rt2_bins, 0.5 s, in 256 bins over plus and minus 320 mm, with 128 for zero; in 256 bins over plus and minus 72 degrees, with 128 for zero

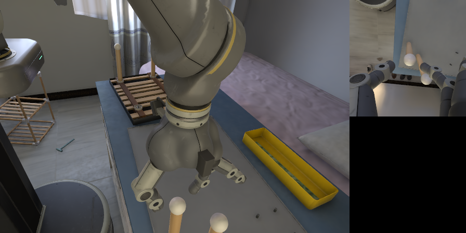R 493 -451 1025, 0 0 -100, 98 22 0, 55, tips 0 -40 176, 30 119 162, 0 38 178, -30 125 157. Base. Camera 406 -676 1366, 25 78 -57, 96 -25 7

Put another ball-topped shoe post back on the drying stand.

0 129 128 122 128 128 128 179 128 130 128 128 128 128 128 126 128 128 128 128 128 128 128
